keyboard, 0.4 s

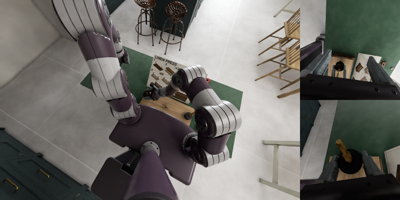R -28 736 332, -71 67 20, 28 1 96, 57. L -177 547 441, 0 100 0, 44 0 90, 92. Base. Camera 856, 0 93 36, 100 0 0

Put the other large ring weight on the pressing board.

R> f10 x10
